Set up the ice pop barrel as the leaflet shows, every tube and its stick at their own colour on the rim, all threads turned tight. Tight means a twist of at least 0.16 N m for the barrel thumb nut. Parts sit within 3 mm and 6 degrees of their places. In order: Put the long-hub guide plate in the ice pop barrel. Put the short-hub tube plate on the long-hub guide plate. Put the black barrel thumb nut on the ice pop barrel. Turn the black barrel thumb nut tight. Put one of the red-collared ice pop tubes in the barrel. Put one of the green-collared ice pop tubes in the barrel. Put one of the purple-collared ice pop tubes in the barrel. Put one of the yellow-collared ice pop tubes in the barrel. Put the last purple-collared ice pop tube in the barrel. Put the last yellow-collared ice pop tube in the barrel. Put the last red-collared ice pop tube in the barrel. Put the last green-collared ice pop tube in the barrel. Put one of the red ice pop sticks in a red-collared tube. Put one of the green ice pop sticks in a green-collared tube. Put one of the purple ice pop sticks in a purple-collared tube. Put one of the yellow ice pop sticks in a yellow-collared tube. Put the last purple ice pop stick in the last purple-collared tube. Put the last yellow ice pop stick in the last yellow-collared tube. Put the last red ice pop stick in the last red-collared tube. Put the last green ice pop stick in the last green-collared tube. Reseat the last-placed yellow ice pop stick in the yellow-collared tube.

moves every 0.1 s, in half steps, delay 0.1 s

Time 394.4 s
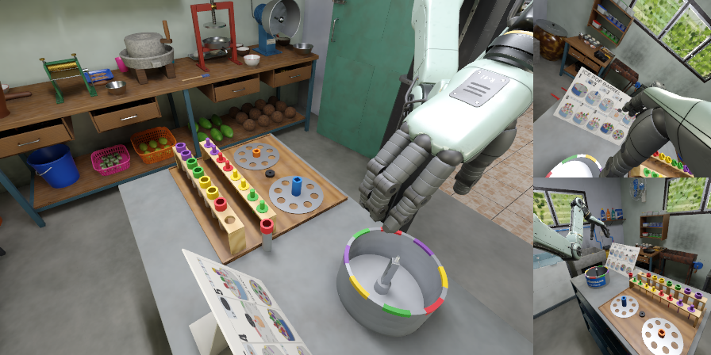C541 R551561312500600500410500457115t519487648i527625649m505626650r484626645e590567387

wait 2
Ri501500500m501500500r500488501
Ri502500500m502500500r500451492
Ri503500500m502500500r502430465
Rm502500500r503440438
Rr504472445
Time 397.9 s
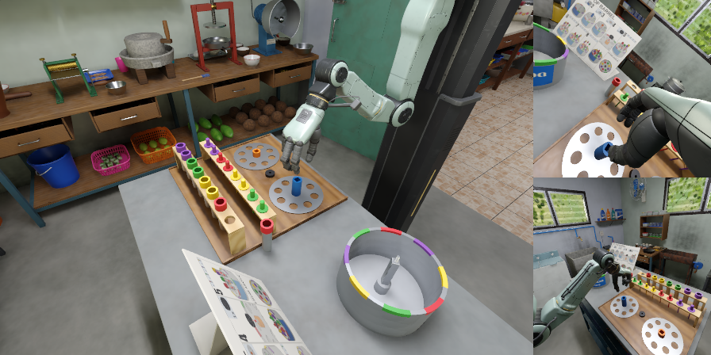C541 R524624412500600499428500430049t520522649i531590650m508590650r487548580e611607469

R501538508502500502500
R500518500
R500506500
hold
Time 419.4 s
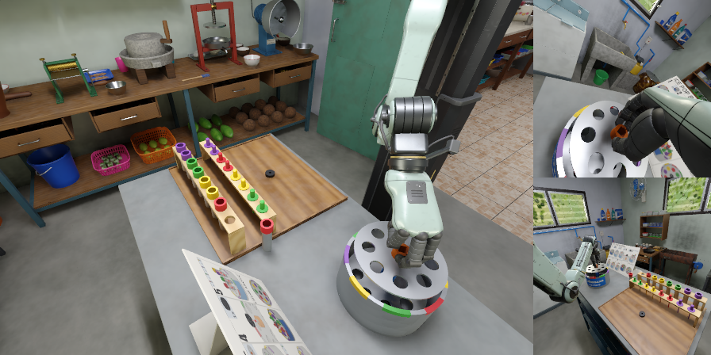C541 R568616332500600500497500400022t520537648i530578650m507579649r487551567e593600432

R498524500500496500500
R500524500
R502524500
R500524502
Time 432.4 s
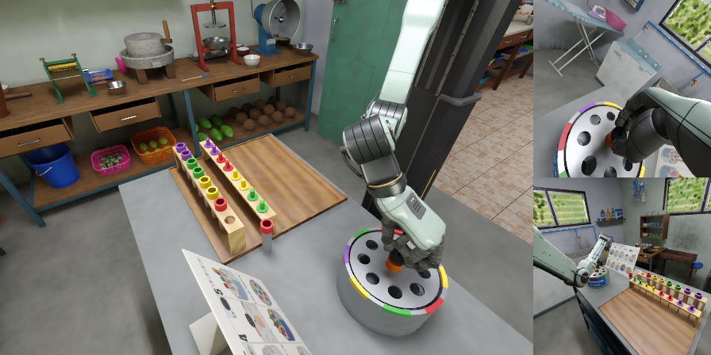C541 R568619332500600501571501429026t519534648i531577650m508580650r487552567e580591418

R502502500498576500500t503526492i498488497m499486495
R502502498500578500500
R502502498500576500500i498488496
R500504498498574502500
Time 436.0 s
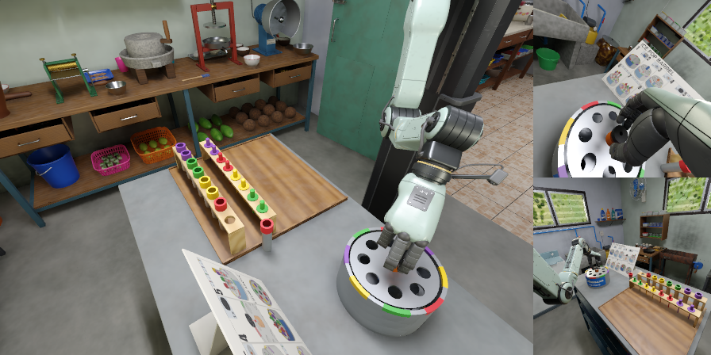C541 R569620331500600500445500416040t519526648i530586650m508586650r487548579e600601433

R498500502500428498500
R498500500498428498500
R498500500498428498500
R498498500500428498500
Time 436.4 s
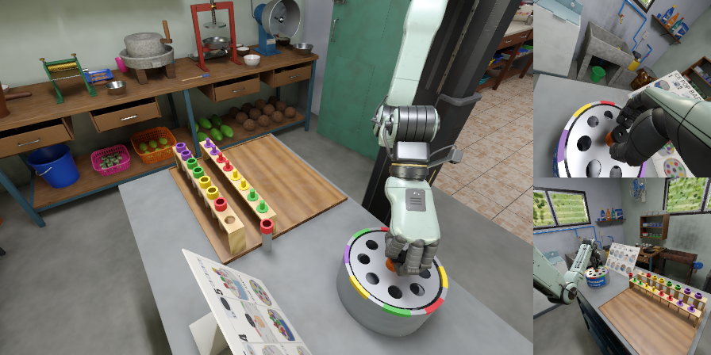C541 R569620331500600500498500400040t519526648i530586650m508586650r487548580e594601433

R498498500500428498500
R498498500500428498500
R498498500500428498500
R498498500500428498500
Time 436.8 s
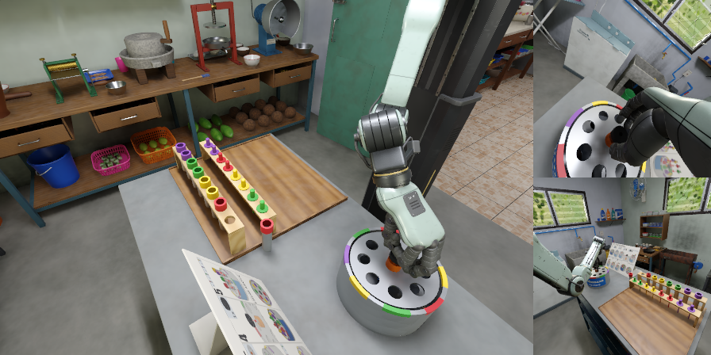C541 R568620331500600500551500414040t519526648i530586650m508586650r487548580e586597426

R498498500500430500500
R500498500500442500500
R500498500502456498500
R500498502502474498500
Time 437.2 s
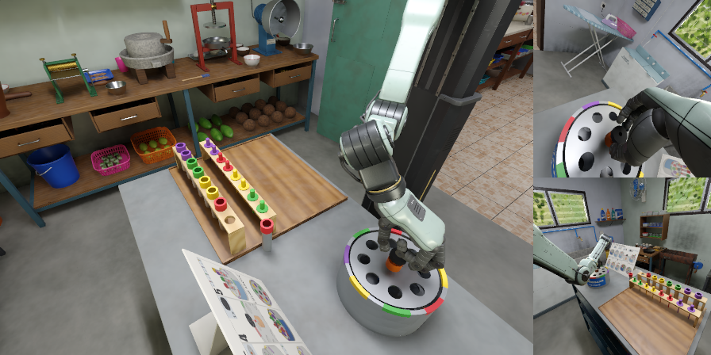C541 R568620331500600499585500447040t519526648i530586650m508586650r487548580e579589416

hold
hold
R500500500500502500500m500499500
R500500500500504500500t500504500i500496500m500496500
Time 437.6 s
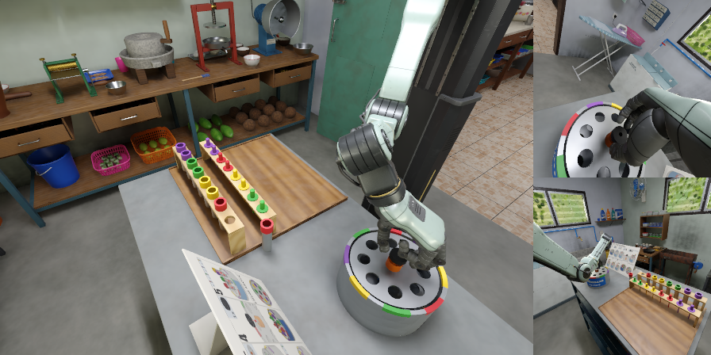C541 R568619332500600500589500454040t519526648i530586650m508586650r487548580e578587413

R500500500500506500500m500495500
R500500500500506500500t500504500i500496500m500495500
R500500500500504500500t500503500i500496500m500495500
R500500500500504500500t500499500i500496500m500495500
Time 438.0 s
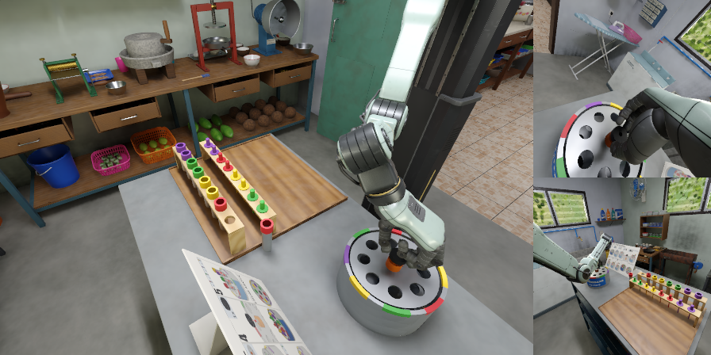C541 R568619332500600500587500450032t519530648i530582650m508581650r487548580e578588414

R500500500500506500500i500496500m501500500
R500500500500510500500i500496500m500501499
R500500500500516500500t501504500i500499500m500497499
R498500500500522502500t501513498i499495499m499492498r500500497
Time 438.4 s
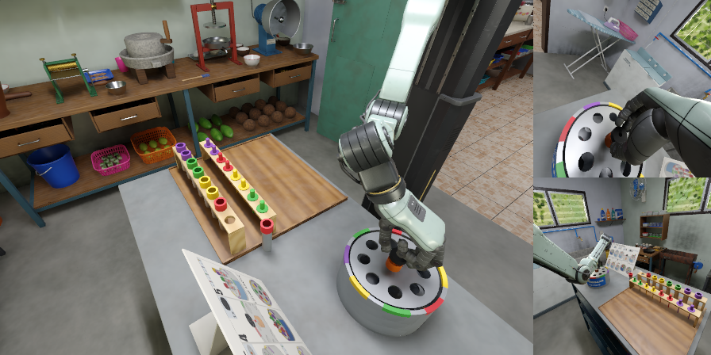C541 R568619331500600500583500445032t519529648i531578650m508581650r487548580e579589415

R498500500500534502500t501515497i499495498m500491498r500500496
R500500500500546500500t501515496i499493498m500490497
R500502500500560500500t501517495i499491497m500489496r500500496
R500502500500572500500t502519494i499491497m499488495
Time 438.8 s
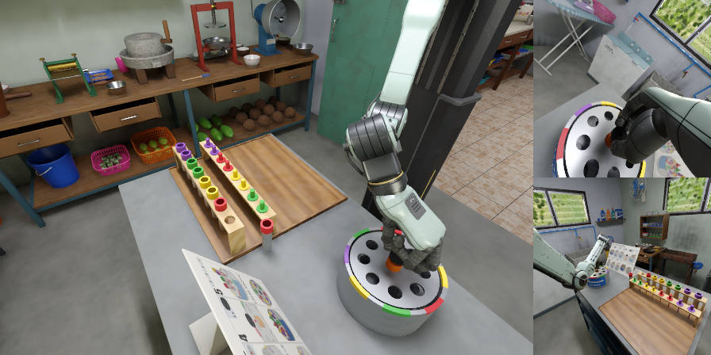C541 R568619331500600500563500422027t519532648i531577650m509579650r487548576e582593421

R500500500500576500500t502522494i498490497m499487495r500500497
R500500500500576502500t502523494i498489497r500501497
R500502500500576502500r500501497
R500502502500576502500r500501497
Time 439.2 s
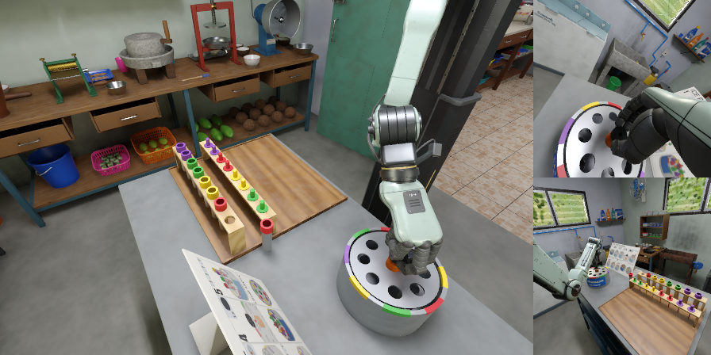C541 R568619331500600501509501400027t519532648i530577649m508579650r487549572e590599430

R500502500500574502500
R500502500500572502500m499486495r500501497
R500502500500574502500
R500502500500574500500
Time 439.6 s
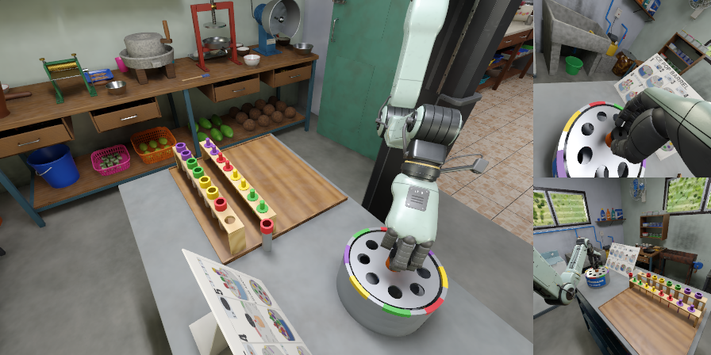C541 R568619331500600500454500411027t520532648i531577650m508579650r487550569e597601434

R500502500500574500500r500502499
R500502500502576502500
R500500500502578502500
R500500500502576500500
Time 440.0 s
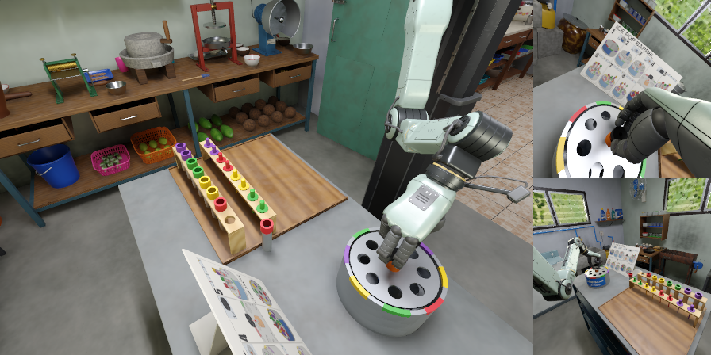C541 R568619331500600499412500452026t520532648i531577650m508579650r487552567e602599428

R500500502502564500500
R502500502502546502500
R502500502502526500500
R502500502500510500500t501522493
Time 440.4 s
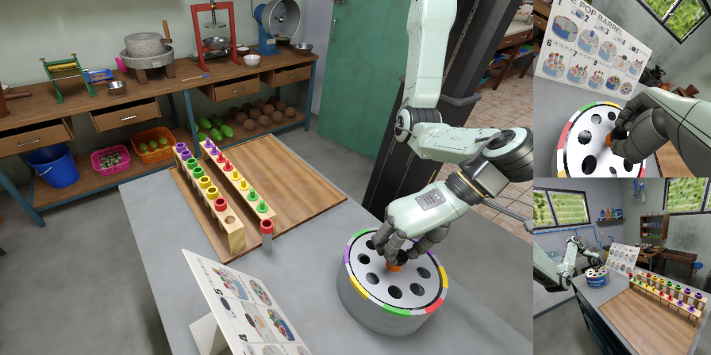C541 R568619331500600500400500493026t520533648i531577650m508579650r487552567e604595418

hold
hold
R502500502502496498500t500514496i499493498m500491497
R502502502502494498500t500503499i500498499m500498499
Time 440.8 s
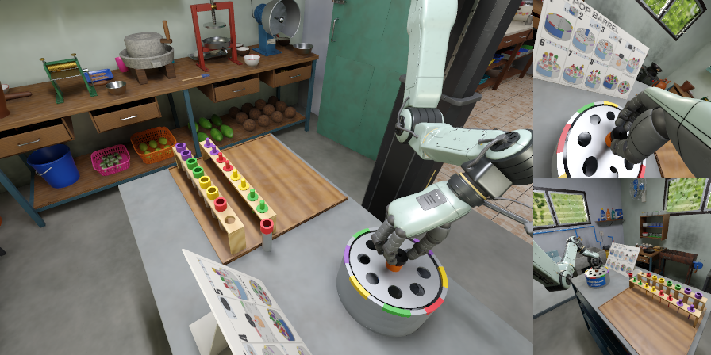C541 R568619331499600500400499496026t520533648i531577650m508579650r487552567e604594416

Rt500499500i500501500m500501500
R502502502500494500500
R502502500500488500500t499499500
R502502500500484498500i500501500m500501500
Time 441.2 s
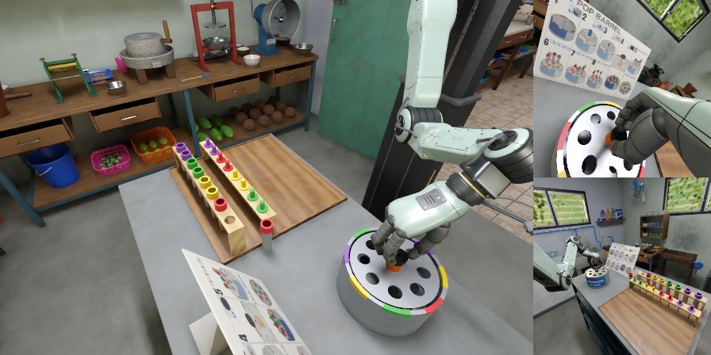C541 R568619331499600500400499492030t520531648i531579650m508581650r487552567e604594417

R500500502500472498500t499496500i500503500m500504500
R500500500500458500500t499494500i500506499m500506499r500498504
R500500500500444500500t500496501i500506500r500497508
R500500502500434500500t500499500i500503500m500502500r500497509
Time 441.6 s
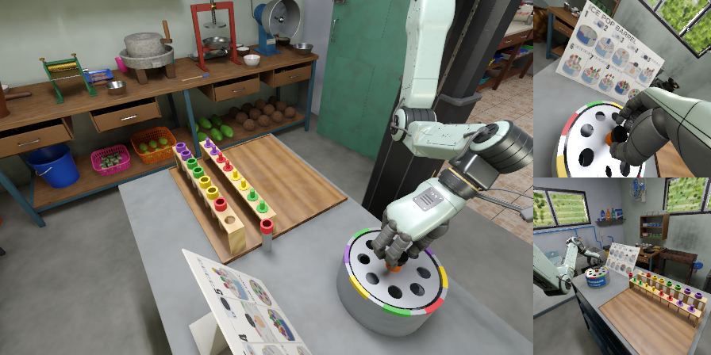C541 R568620331500600501406500466039t519526648i531584649m508586650r487551569e603597422

R500500502498430498500m501499500r500498507
R500500502498428498500t500501500r500499505
R500498502498428500500r500500503
R500498500498428500500
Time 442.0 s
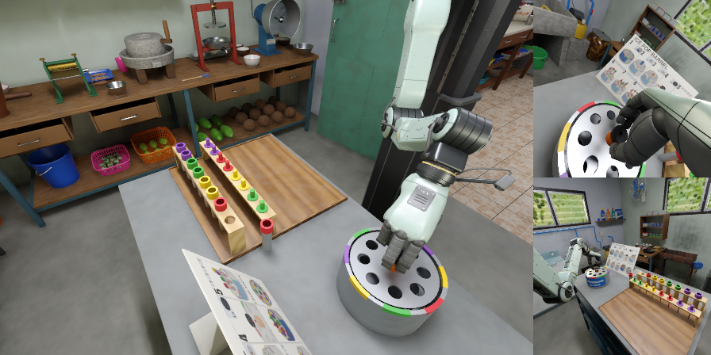C541 R569620331500600501437501423040t519527649i531586650m508586650r487548578e600601431

R500500500500428498500
R498500502500430498500
R498500502498430498500
R498500500498428498500
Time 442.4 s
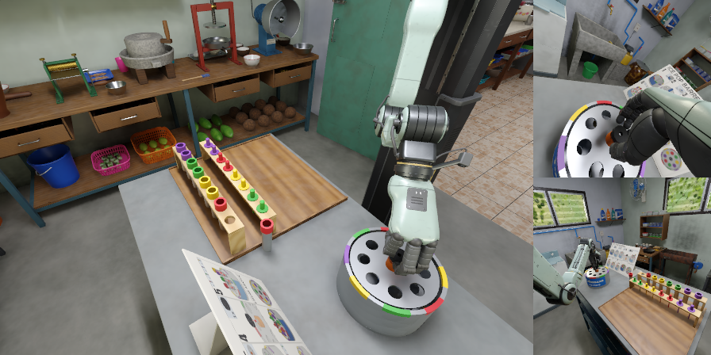C541 R569620331499600501486500401040t519527649i531586650m509586650r487548579e596601434

R498498500500428498500
R498498500500428498500
R498498500500428498500
R498498500502428498500
